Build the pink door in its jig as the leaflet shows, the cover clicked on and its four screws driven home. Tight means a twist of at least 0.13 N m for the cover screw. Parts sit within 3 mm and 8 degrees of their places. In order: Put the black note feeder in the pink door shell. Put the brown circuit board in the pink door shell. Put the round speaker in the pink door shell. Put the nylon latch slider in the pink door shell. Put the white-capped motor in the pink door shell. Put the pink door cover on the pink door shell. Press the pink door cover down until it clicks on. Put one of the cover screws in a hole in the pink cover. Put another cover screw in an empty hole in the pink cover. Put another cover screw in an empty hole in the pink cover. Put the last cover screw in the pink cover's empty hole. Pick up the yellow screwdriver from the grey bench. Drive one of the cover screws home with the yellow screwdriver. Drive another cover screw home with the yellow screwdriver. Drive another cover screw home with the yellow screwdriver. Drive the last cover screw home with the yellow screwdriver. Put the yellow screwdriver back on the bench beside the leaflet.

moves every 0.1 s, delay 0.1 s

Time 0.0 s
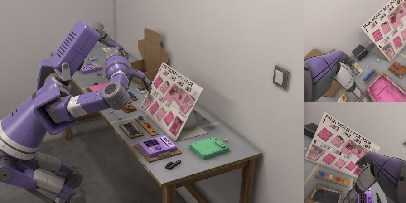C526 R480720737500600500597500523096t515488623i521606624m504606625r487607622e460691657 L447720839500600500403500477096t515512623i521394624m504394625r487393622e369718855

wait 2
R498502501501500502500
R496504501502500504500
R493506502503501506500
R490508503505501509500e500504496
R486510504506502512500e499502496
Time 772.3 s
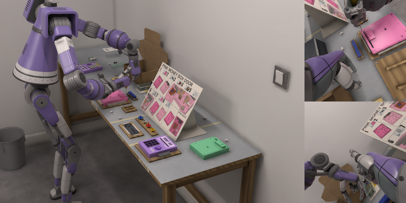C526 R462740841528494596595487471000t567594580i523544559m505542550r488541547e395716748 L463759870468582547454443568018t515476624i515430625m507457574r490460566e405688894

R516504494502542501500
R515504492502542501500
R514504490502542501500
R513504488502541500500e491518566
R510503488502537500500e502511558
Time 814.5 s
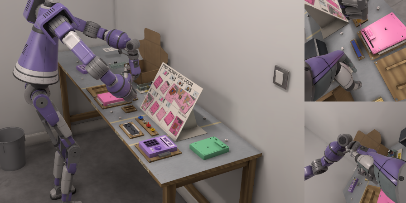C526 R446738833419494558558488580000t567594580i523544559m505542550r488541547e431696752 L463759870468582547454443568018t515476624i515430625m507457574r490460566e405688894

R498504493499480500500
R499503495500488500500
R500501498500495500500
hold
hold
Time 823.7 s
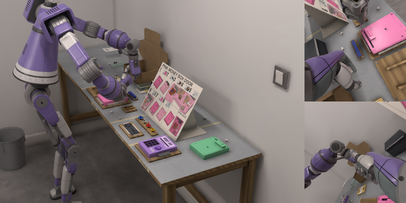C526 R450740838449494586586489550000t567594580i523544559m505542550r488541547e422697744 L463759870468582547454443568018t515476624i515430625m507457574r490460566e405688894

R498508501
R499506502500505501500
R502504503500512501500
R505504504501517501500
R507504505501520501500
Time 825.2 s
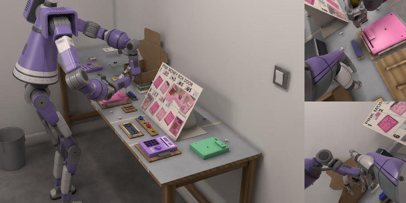C526 R458741842502495600599488498000t567594580i523544559m505542550r488541547e405708742 L463759870468582547454443568018t515476624i515430625m507457574r490460566e405688894

R500505499502504501500
hold
hold
R502506500502507502500
R504506501502513502500
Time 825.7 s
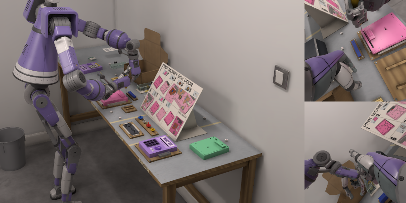C526 R459741842510495599599488489000t567594580i523544559m505542550r488541547e400711743 L463759870468582547454443568018t515476624i515430625m507457574r490460566e405688894

R505507500502515501500
R504507499503513501500
R503506499503509502500
hold
hold
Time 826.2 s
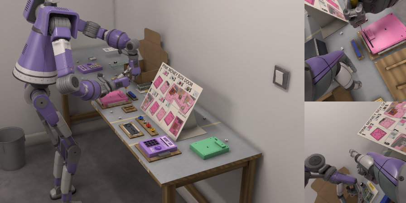C526 R462741842527496596595488472000t567594580i523544559m506542550r488541547e391717748 L463759870468582547454443568018t515476624i515430625m507457574r490460566e405688894

hold
R501506499503507501500
R504506499503513501500
R505507499503515501500
R505507498503514501500
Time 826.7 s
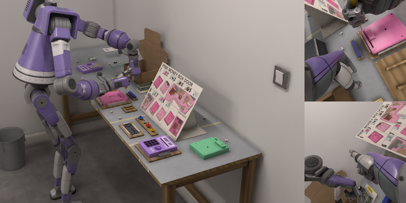C526 R464741842538496592592488462000t567594580i523544559m506542550r488541547e387719751 L463759870468582547454443568018t515476624i515430625m507457574r490460566e405688894

R503507498503509501500
hold
hold
hold
R500498498
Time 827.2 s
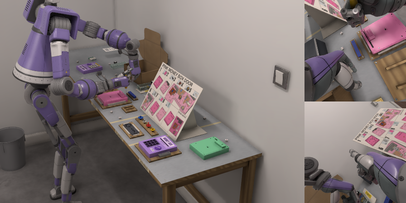C526 R466741841547496588588488453000t567594580i523544559m506542550r488541547e382723755 L463759870468582547454443568018t515476624i515430625m507457574r490460566e405688894

R500491496504499500500
R498485497504493499500
R493485500502484499500
R487488502501470499500
R483491502501459500500
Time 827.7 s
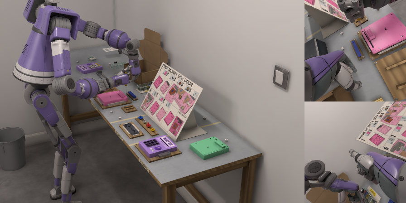C526 R462735841525493597596489475000t567594580i523544559m505542550r488541547e391715745 L463759870468582547454443568018t515476624i515430625m507457574r490460566e405688894

R483495497500455500500
R484499493499458500500
R487500492499465500500
R491501494499476501500
R495501497499486500500
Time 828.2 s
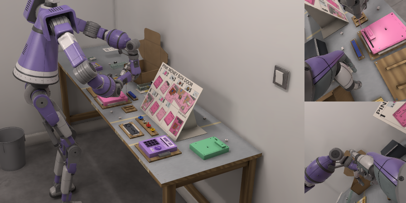C526 R452734839461493592592489539000t567594580i523544559m505542550r488541547e418695739 L463759870468582547454443568018t515476624i515430625m507457574r490460566e405688894

hold
hold
hold
B499502500
B498509500
B497517500
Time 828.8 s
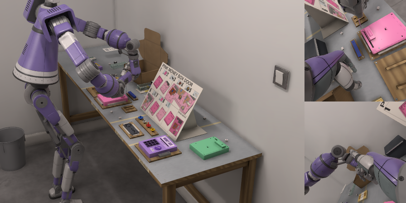C526 R451734839456494590590489543000t567594580i523544559m505542550r488541547e418695741 L463759870468582547454443568018t515476624i515430625m507457574r490460566e404688895

B497522500
B497521500
B498515500
hold
R501501497
